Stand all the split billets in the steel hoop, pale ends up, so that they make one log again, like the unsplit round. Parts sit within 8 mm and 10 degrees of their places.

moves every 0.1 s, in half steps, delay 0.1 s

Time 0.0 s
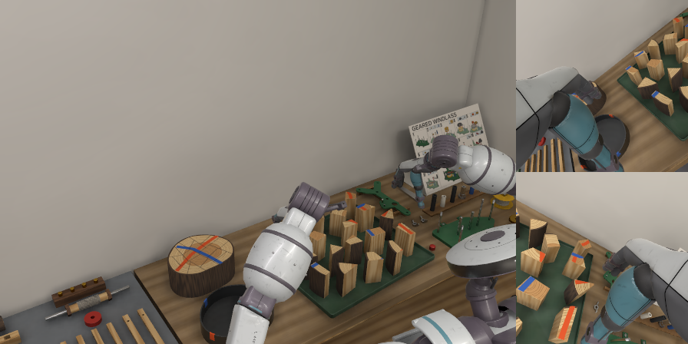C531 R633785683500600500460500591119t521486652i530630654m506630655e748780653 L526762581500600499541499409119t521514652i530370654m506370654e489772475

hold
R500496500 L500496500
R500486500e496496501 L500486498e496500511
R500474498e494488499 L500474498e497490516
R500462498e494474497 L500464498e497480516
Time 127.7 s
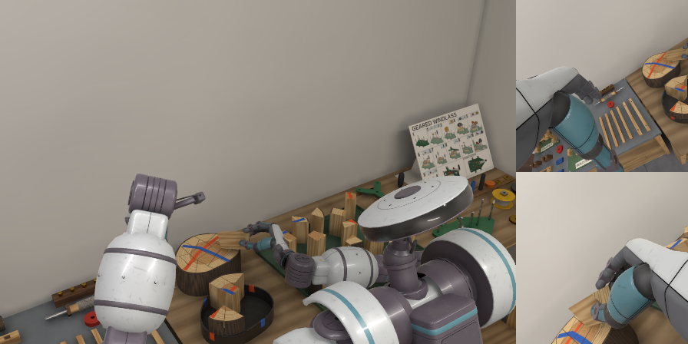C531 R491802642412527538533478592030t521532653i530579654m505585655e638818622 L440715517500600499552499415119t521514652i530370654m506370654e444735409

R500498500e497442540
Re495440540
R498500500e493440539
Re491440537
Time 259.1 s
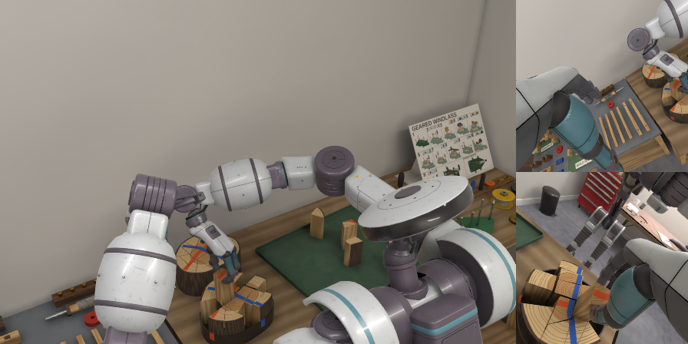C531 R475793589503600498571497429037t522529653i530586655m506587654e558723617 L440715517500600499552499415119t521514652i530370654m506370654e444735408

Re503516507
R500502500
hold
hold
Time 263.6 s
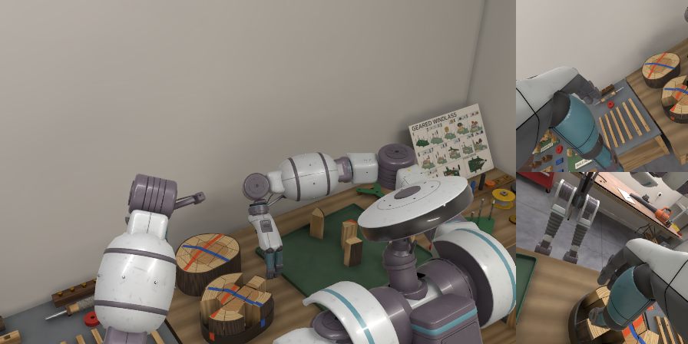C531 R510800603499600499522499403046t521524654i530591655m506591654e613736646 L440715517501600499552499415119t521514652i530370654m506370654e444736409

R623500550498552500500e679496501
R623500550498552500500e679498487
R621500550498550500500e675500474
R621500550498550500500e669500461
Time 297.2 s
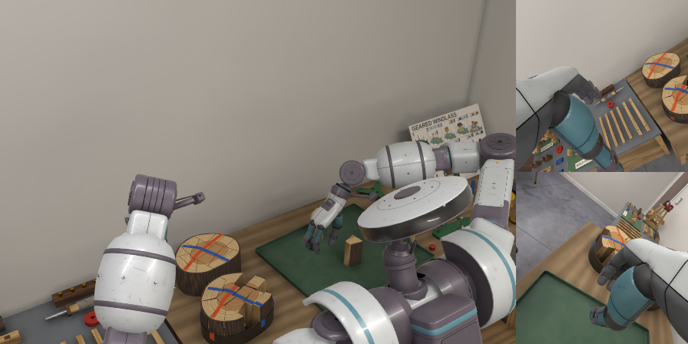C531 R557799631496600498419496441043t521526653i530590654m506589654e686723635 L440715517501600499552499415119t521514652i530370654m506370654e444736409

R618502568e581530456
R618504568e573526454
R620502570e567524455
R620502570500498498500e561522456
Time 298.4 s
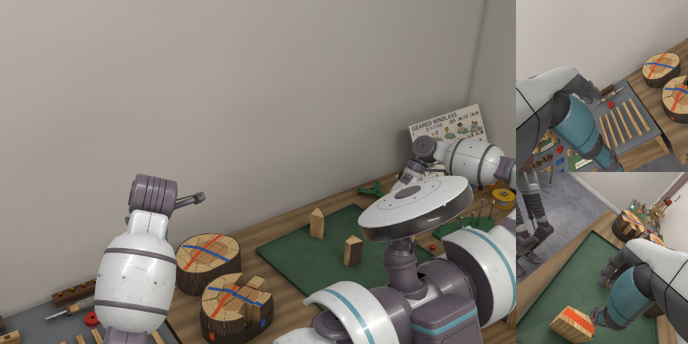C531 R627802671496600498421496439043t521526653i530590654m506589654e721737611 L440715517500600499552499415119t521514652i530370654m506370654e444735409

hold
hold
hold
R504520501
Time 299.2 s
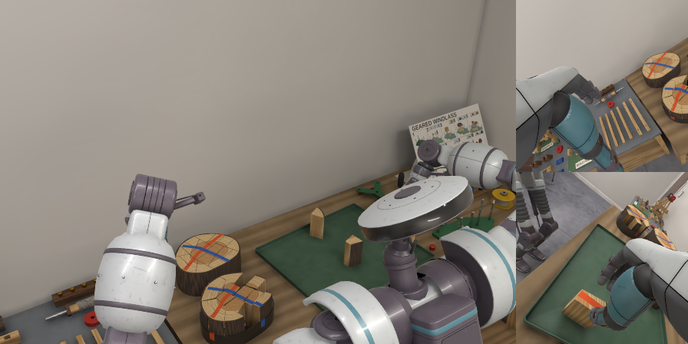C531 R633809673498600498420498439043t521526653i530590654m506589654e722739611 L440715517500600499552499415119t521514652i530370654m506370654e444735409

R500534500
R500518500
hold
hold
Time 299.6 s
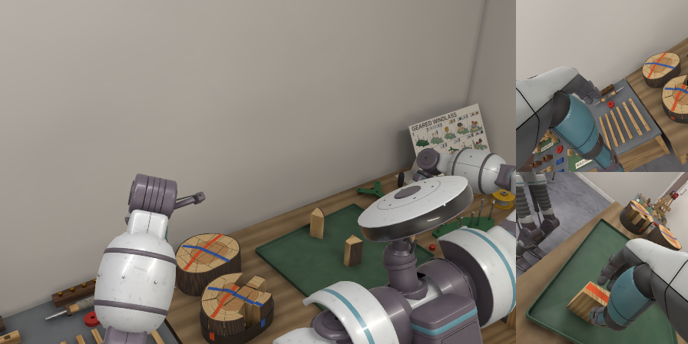C531 R633817673498600498420498439043t521526653i530590654m506589654e721740611 L440715517500600499552499415119t521514652i530370654m506370654e444735409

hold
Rt500503500m500499500
Rt500506500i500496500m500495500
hold
Rt500504500m500495500
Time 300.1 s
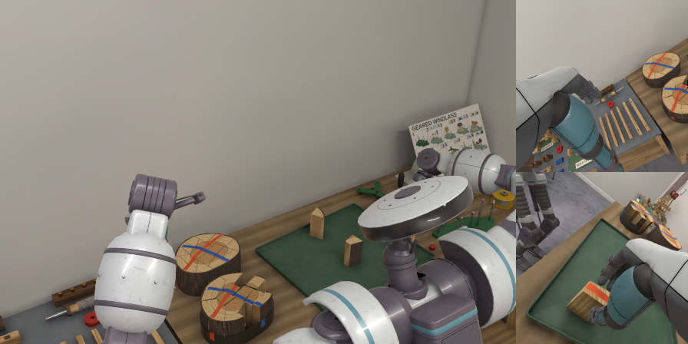C531 R633817673498600498420498439040t521528653i530589654m506588654e721740611 L440715517500600499552499415119t521514652i530370654m506370654e444735409

Rt500504500i500496500m500495500
Rm500495500
Rt500503500i500497500m500495500
Rt500499500i500497500m500501500
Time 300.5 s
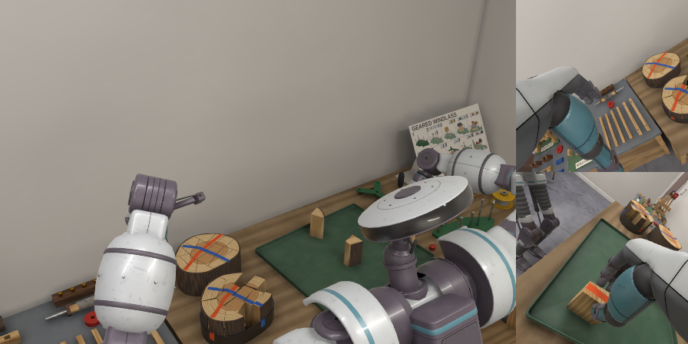C531 R633817673498600498420498439029t521533653i530584654m506582654e721740611 L440715517500600499552499415119t521514652i530370654m506370654e444735409

Ri500497500m500501500
Ri500497501
Rt500501500i500501500m500499500
Rt501508499i500497499m500497499
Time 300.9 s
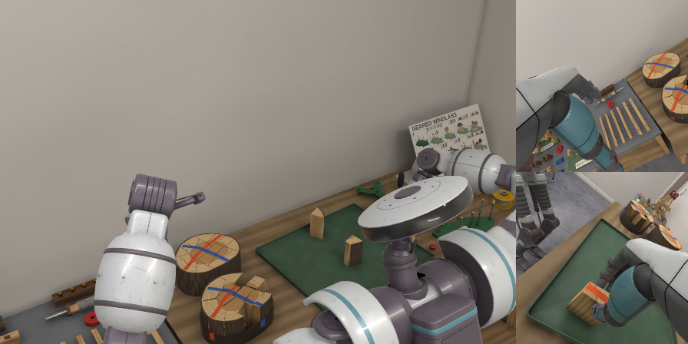C531 R633817673498600499420498439029t521532653i530581655m506582655e721740611 L440715517500600499552499415119t521514652i530370654m506370654e444735409

Rt501515497i500493498m500495499
Rt501518495i500490497m500494498
R500494500t501516496
R500466500t501516496i500489497m501493498
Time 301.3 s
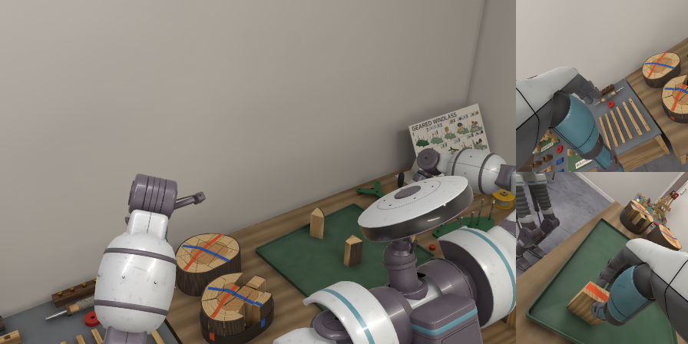C531 R633817673498600498420498439025t522536653i530581654m506581655e721740611 L440715517500600499552499415119t521514652i530370654m506370654e444735409

R500432500e507486495
R500400498e508482491
R496382497500502500500e505484493
R475384490498508500500e498484498
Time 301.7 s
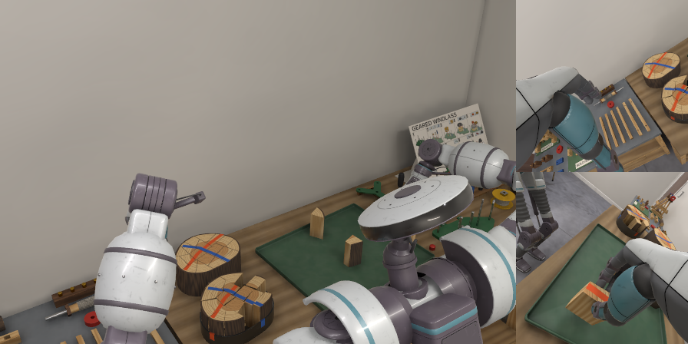C531 R633804673498600499420498439025t522536653i530580654m506581655e722738610 L440715517500600499552499415119t521514652i530370654m506370654e444735408

R449400479498514498500e493482505
R415438465497520495500e488480510
R392474456497524495500e480482519
R381496452498526498500e476482522
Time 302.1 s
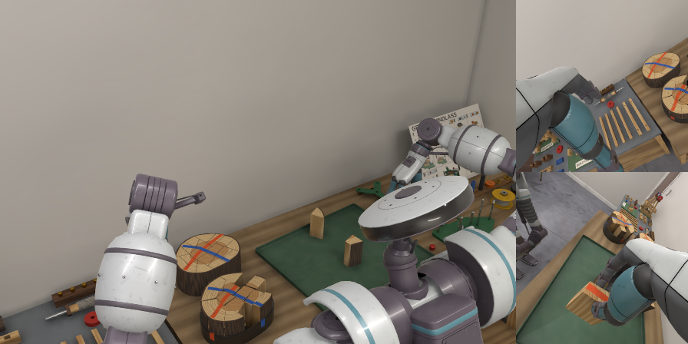C531 R624784669500600498415499447025t522535653i530580654m506581655e722735611 L441715517500600499552499415119t521514652i530370654m506370654e444735409

R379502450498526500500e473480524
R379502448498528500500
R379500448498528498500
R379500448498526498500e451472538
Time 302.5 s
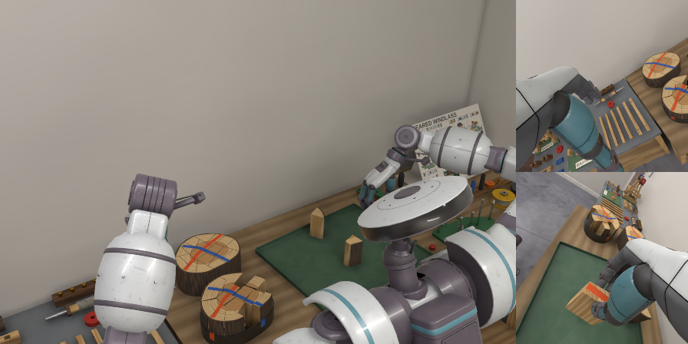C531 R599784659502600496407501464025t522535653i530580654m506581655e715730616 L440715517500600499552499415119t521514652i530370654m506370654e444735409

R379500450498526500500e444464539
R377502450500526500500e436454539
R377500450500526498500e428454542
R379502448500526498500e415450542
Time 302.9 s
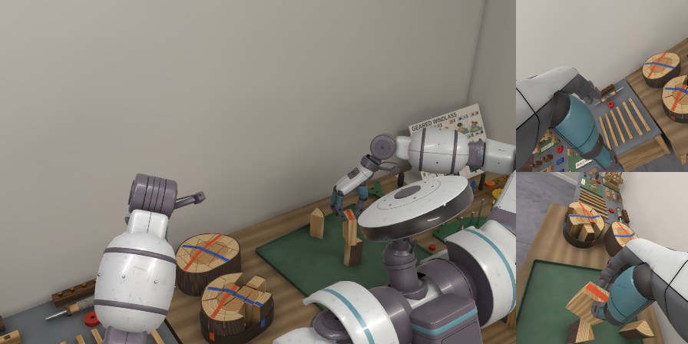C531 R574784649504600495402503483025t522535653i530580654m506581655e703722625 L440715517500600499552499415119t521514652i530370654m506370654e444735409

R379502448500526498500e406440538
R379500450500526498500e392436536
R377502450500528498500e383438532
R377502450500528498500e374432524
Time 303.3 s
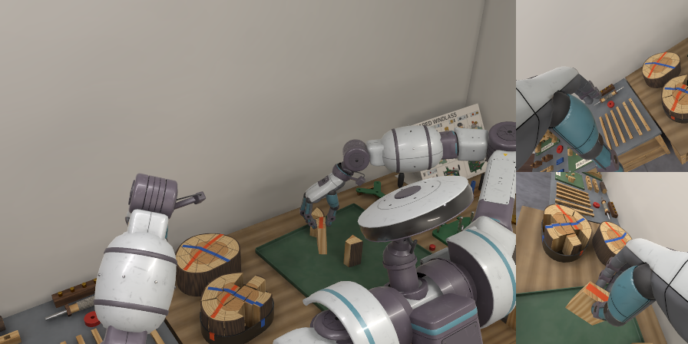C531 R549784638507600493400507502025t522535653i530580654m506581655e683710633 L440715517500600499552499415119t521514652i530370654m506370654e444735409

R379504448500526498500e365430515
R379502450500526498500e357436507
R379508450501526496500e352442500
R377510450501526496500e347448491
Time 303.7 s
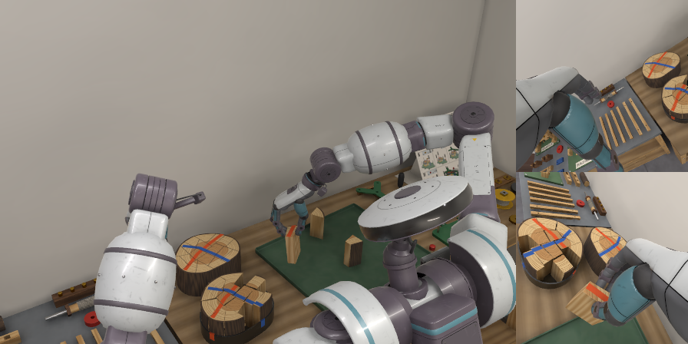C531 R524784627508599491403510521025t522535653i530580654m506581655e655696636 L440716517500600499552499415119t521514652i530370654m506370654e443735409

R379512450503526496500e349456483
R388514454503524496500e358470479
R400514460502522498500e372480475
R418516467500518498500e396490477
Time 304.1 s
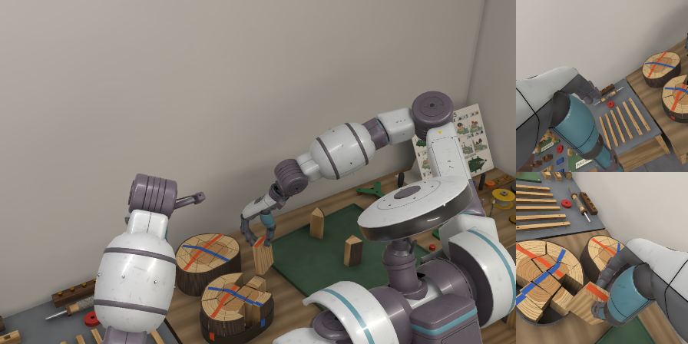C531 R500786617510599490409513538025t522535653i530580654m506581655e624687633 L440715517500600499552499415119t521514652i530370654m506370654e444735409

R439514475500514498500e422494480
R468506488502508500500
R489502496t502517495i499490497m500492497
hold
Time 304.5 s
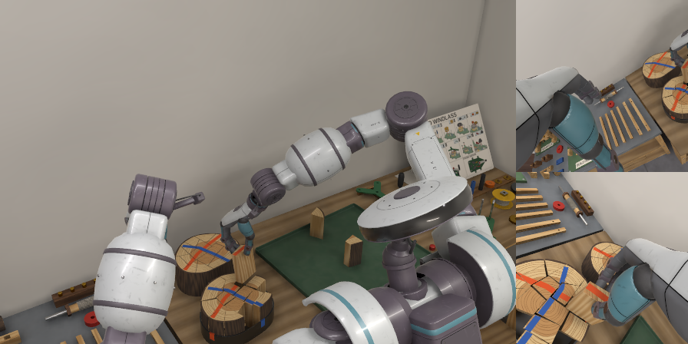C531 R487788612511599490413515548025t522535653i530580654m506581655e607685629 L440716517500600499552499415119t521514652i530370654m506370654e443736409

hold
R499510504502502498500
R497516508505504497500
R497518506
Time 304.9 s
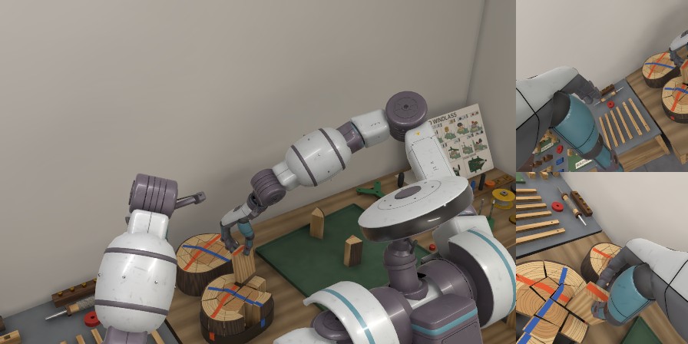C531 R487789612511599491414514548024t522536653i530580654m506580654e607685629 L441715517500600499552499415119t521514652i530370654m506370654e444735409

R500510502
R502506500
hold
R498498502
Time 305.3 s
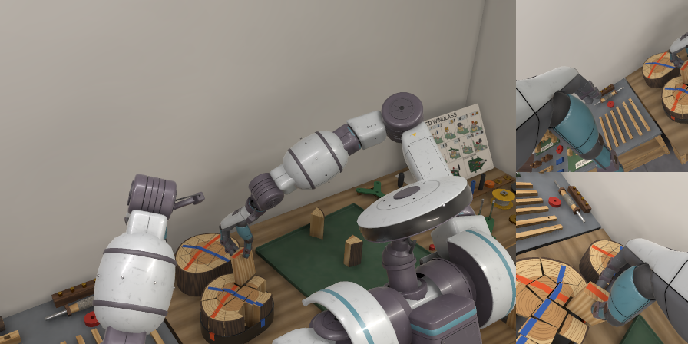C531 R486792613512599492414514549024t522536653i530580654m506580654e605686629 L440716517500600499552499415119t521514652i530370654m506370654e443736409

R493498503
hold
hold
R507500497505500505500
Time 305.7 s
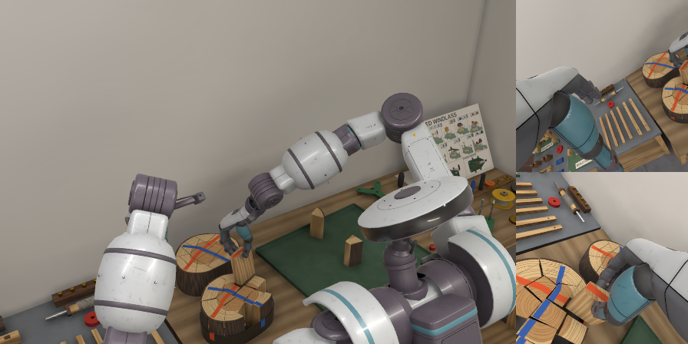C531 R486792613512599492414514549024t522536653i530580654m506580654e605686629 L440715517500600499552499415119t521514652i530370654m506370654e444736409

R512500492510500510500e515500505
R515500486512500512500e519508509
R513502486510500512500e520514514
R512504488510500512500
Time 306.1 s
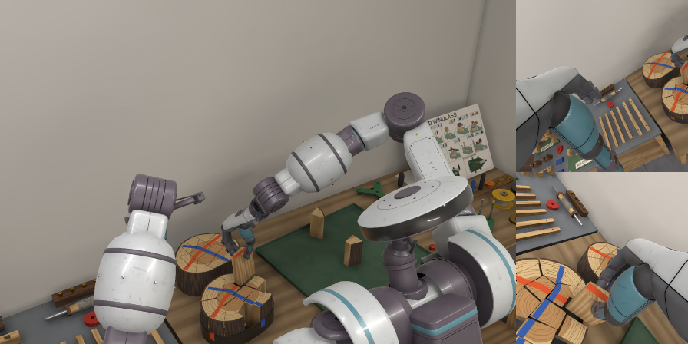C531 R487792612506600497414507550024t522536653i530580654m506580654e607687630 L440715517500600499552499415119t521514652i530370654m506370654e444735409

R512504490510500512500
R507504493507500507500
R503504496
R500504498
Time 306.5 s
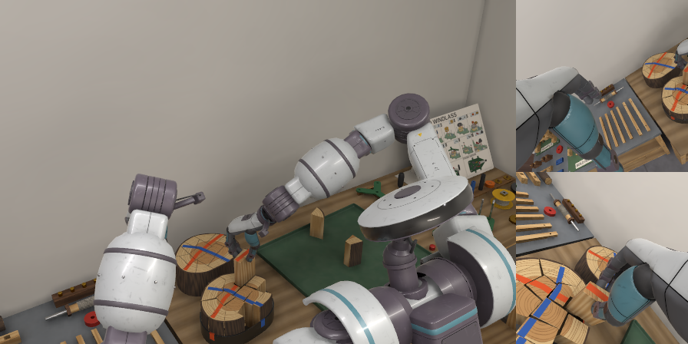C531 R489792610498600504414497550024t522535653i530580654m506580654e610688632 L440715517500600499552499415119t521514652i530370654m506370654e444735408

hold
hold
hold
R501516496
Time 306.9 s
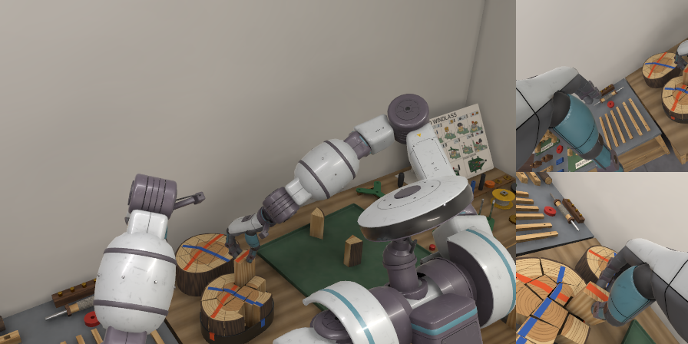C531 R489793610499600504414497550024t522535653i530580654m506580654e610689632 L440715517500600499552499415119t521514652i530370654m506370654e444735408

R499534492e485518505
R499544492498500500500t500517495e482524507
R499540494e483522505
R501532496500502500500
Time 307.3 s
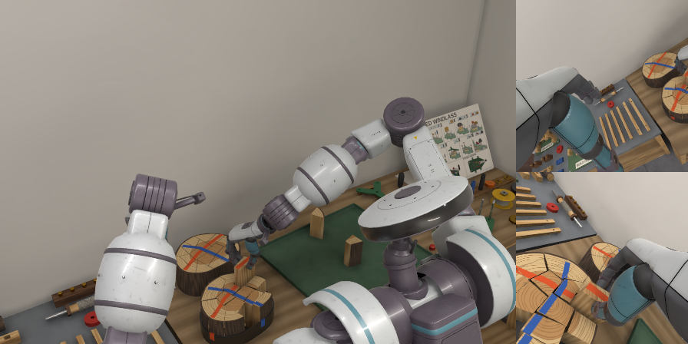C531 R489799609499600504414497550024t522535653i530580654m506580654e608692633 L440715517500600499552499415119t521514652i530370654m506370654e444735409

R500524498
R500518500
R500520500
R500512500
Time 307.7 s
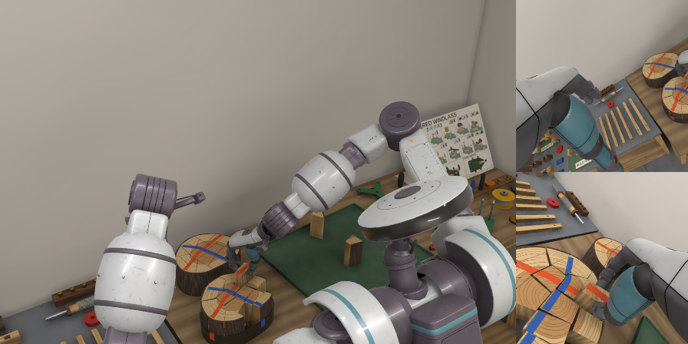C531 R489805608499600504414497551024t522535653i530580654m506580654e606695634 L440715517500600499552499415119t521514652i530370654m506370654e444735409

hold
hold
hold
R500514500498500500500
R500528502498498500500
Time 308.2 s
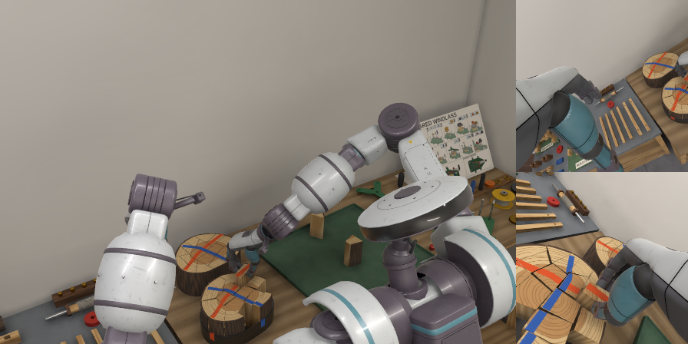C531 R489806608499600504414497551024t522535653i530580654m506580654e605697634 L440715517500600499552499415119t521514652i530370654m506370654e444735409

R499530504498498500500e493516505
R499518504
hold
hold
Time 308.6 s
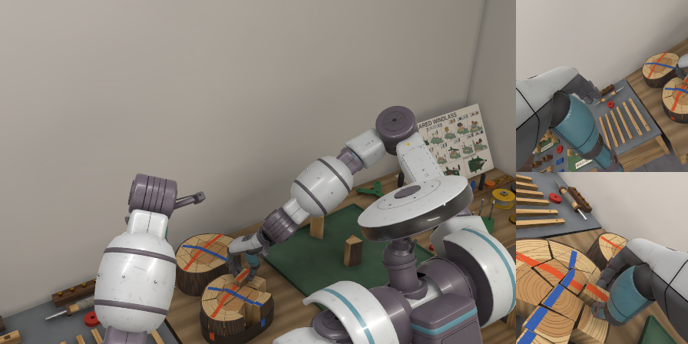C531 R489811609499600502414498550024t522535653i530580654m506580654e604700635 L440715517500600499552499415119t521514652i530370654m506370654e444735409

hold
hold
Rt501513497i500493498m500494498
Rt500504499i500498499m500498499
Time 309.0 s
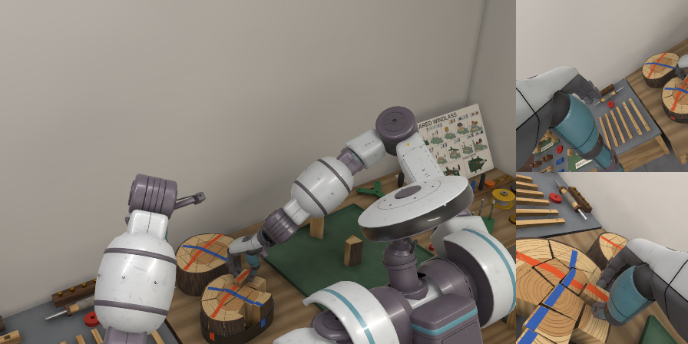C531 R489811609499600502414498550024t522535653i530580654m506580654e604700635 L440715517500600499552499415119t521514652i530370654m506370654e444735408

Rt500499500i500501500m500501500
hold
Ri500501500m500501500
Rt500499500i500501500m500501500
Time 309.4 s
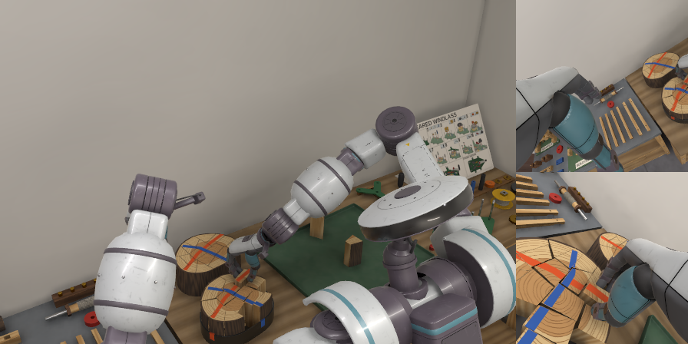C531 R489811609499600502414498550028t521533653i530582654m506582655e604700635 L440715517500600499552499415119t521514652i530370654m506370654e444735408

Rt500497500i500504500m500504500
Rt500493500i500507500m500507500
Rt500491500i500510500m500510500
Rt500490500i500510500m500510500
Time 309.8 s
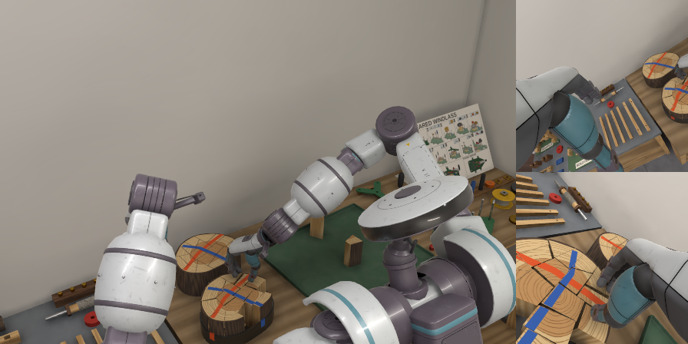C531 R489811609499600502414498550037t521530653i530586654m506587655e604700635 L440715517500600499552499415119t521514652i530370654m506370654e444735408

hold
hold
hold
hold
hold
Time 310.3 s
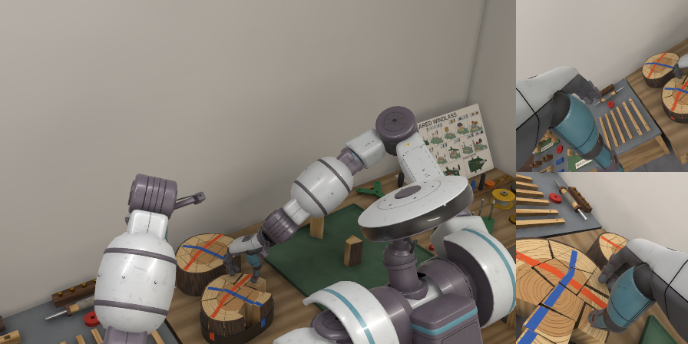C531 R489811609499600502414498550053t521521653i530595654m506595655e604700635 L440715517500600499552499415119t521514652i530370654m506370654e444735408

hold
R500494500
R503468505500496500500
R511442516500490500500
R534440547500482500500e576454497
R561456578498476500500e611486514
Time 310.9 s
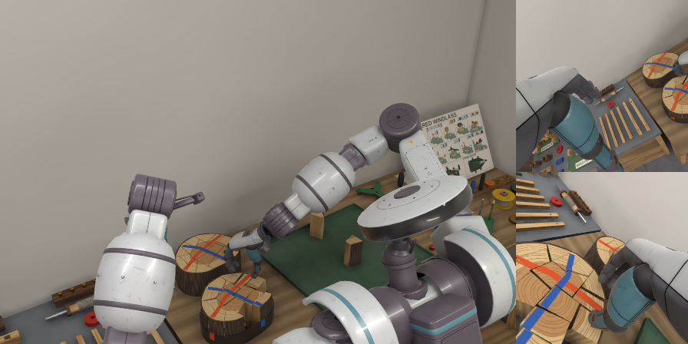C531 R490805610499600503412498547053t521521653i530595654m506595655e608696635 L440716517501600499552499415119t521514652i530370654m506370654e444735408

R575476601498474500500e633524528
R580494610498474500500e638554533
R580504610498472500500e624552522
R578500607500472500500
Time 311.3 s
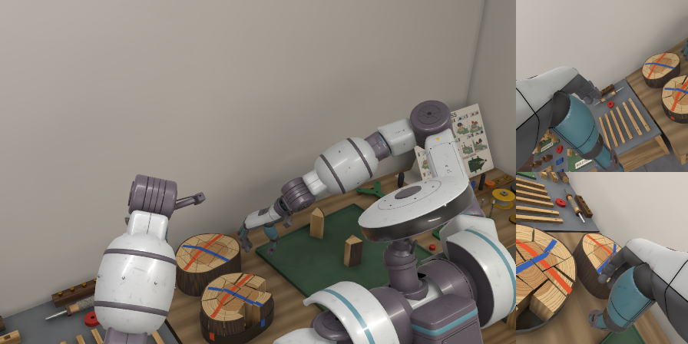C531 R502799625499600502406498533053t521521653i530595654m506595655e633699639 L440715516500600500552499415119t521514652i530370654m506370654e444735408

R577498603500474500500e606564511
R577500603500474500500e600584512
R581502606500472500500e588580506
R580500610500472500500e571568500
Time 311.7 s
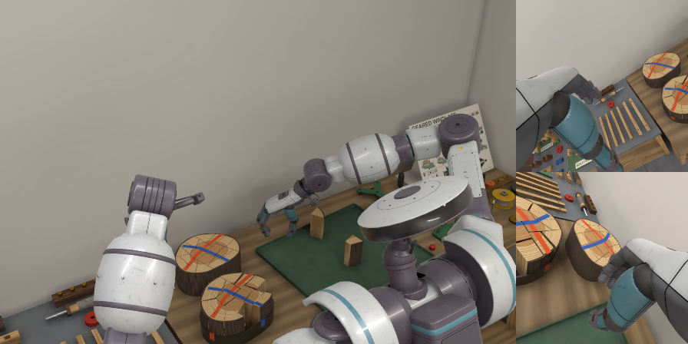C531 R520800650498600501401498512053t521521653i530595654m506595655e655712642 L440716516501600499552499415119t521514652i530370654m506370654e444735408

R581504606500472498500e557566498
R577502605500472498500e541560499
R575502605500472500500e529550499
R575504603500474500500e512540502
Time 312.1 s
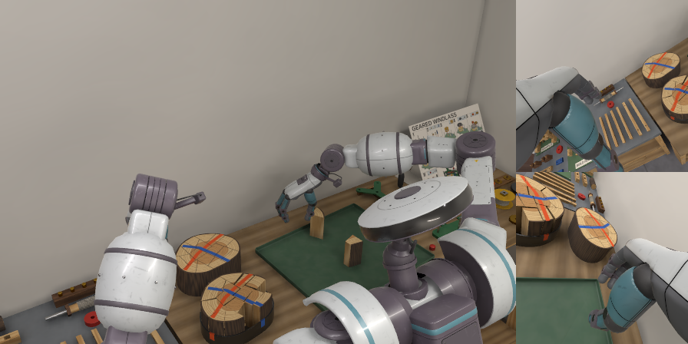C531 R537800672498600501400498492053t521521653i530595654m506595655e668726642 L440716517500600499552499415119t521514652i530370654m506370654e444736409

R572510596500476498500e504536503
R564510587500478498500e493530505
R551510570500482498500e487520506
R537510553500486498500e485514505
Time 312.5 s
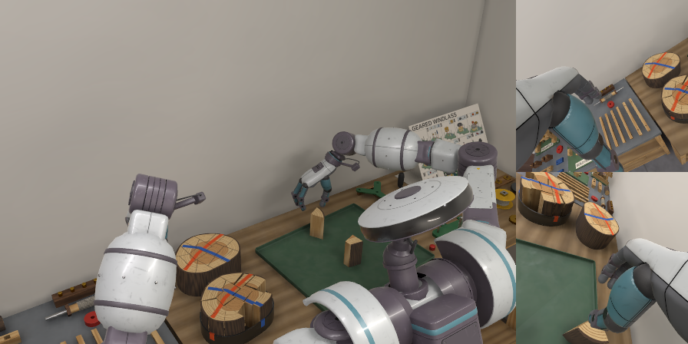C531 R552801692497600500403497475053t521521653i530595654m506595655e670734642 L440715517500600499552499415119t521514652i530370654m506370654e444735409

R519506530502492498500e487502504
Re496500501
hold
hold
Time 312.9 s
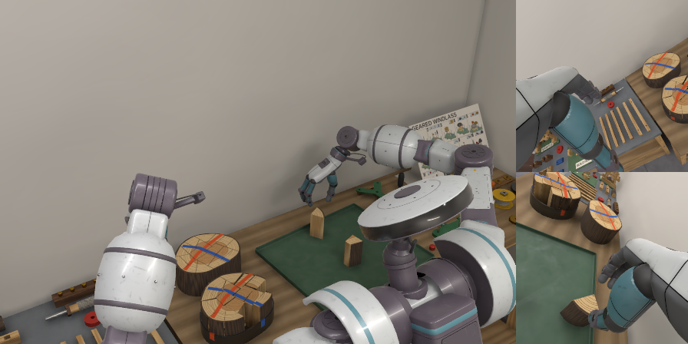C531 R557802700497600500405497468053t521521653i530595654m506595655e668735643 L440715517500600499552499415119t521514652i530370654m506370654e444735409

R498516500
R500542498
R500558498
R500552500e493514503
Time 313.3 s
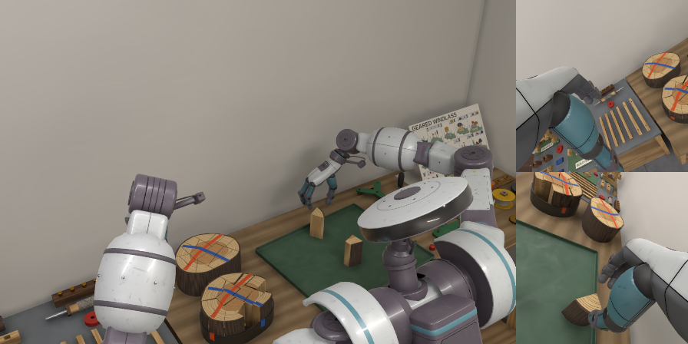C531 R557807699498600500405498468053t521521653i530595654m506595655e668738643 L440715517500600499552499415119t521514652i530370654m506370654e443736409

R500544498e493512503
R500530498500500500500
R500520498
hold
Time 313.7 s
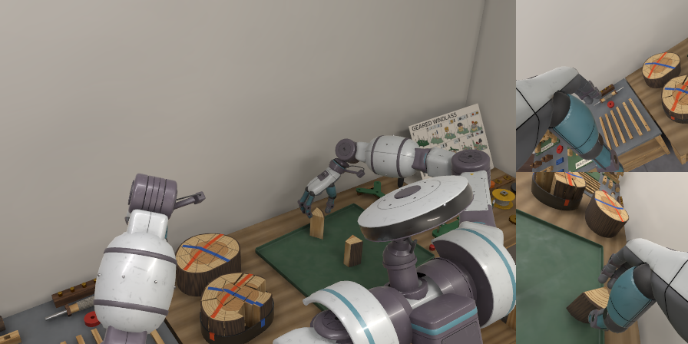C531 R557816699498600500405498468053t521521653i530595654m506595655e667741643 L440715517500600499552499415119t521514652i530370654m506370654e444735409

hold
hold
Rt500503500i500499500m500498500
Rt500506500i500496500m500495500
Rm500495500
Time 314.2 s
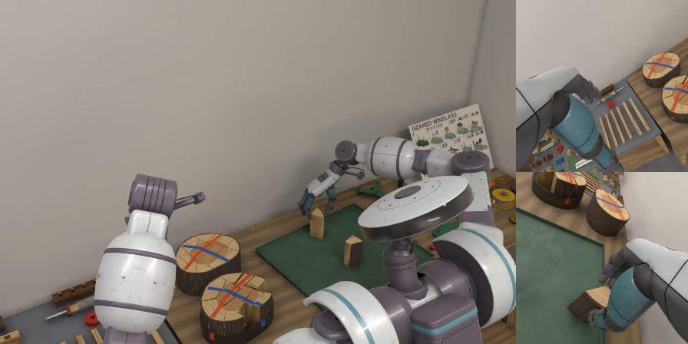C531 R557817699498600500405498468052t521522653i530595654m506594655e667741644 L440715517500600499552499415119t521514652i530370654m506370654e444735409

Rt500504500i500496500m500495500
Rt500504500i500496500m500495500
Rm500495500
Rt500499500i500496501m500499500
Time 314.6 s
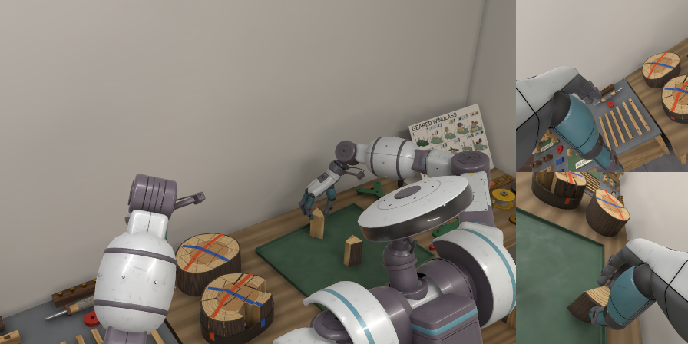C531 R557817699498600500405498468041t522528653i530589654m506588655e667741644 L440715517500600499552499415119t521514652i530370654m506370654e444735409

Ri500496501
Ri500496500
Rt500504499i500498499m500497499
Rt501510499i500496499m500495499
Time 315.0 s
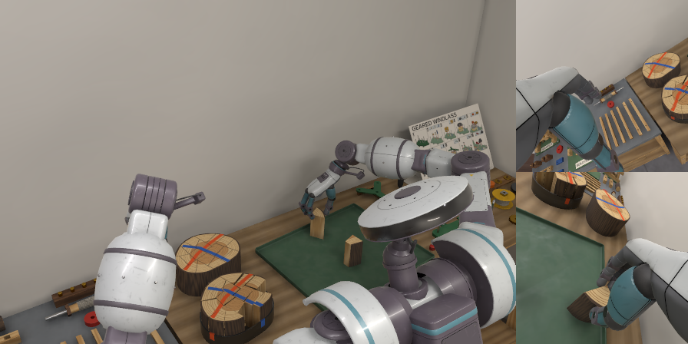C531 R557816699498600500405498468040t521526653i530585655m506588655e667741644 L440715517500600499552499415119t521514652i530370654m506370654e444735409

Ri500497499m500496499
R500494500t500509499i500496499m500496499
R500466500t500510498i500494498
R500428500t500511498m500495499e507470497
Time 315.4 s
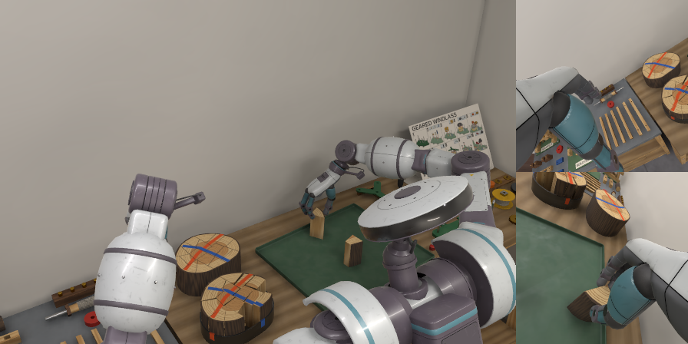C531 R557816699498600500405498468036t522529653i530585654m506586655e667741643 L440715517500600499552499415119t521514652i530370654m506370654e444735409

R500392500t500512497i500493498e505452497
R499376494t501512497m501494498e505446495
R485384469t501514497i499492499e507448493
R470408440t501515496i499492498m501493497
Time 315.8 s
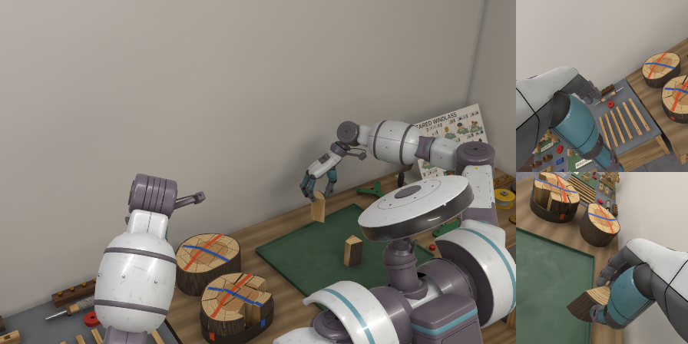C531 R557794698498600500405498468035t522530653i530584654m505586655e669733643 L440715517500600499552499415119t521514652i530370654m506370654e444735408

R455448409t501515497
R445478389e511480494
R440498380e503480496
R441500378498498500500e494480499
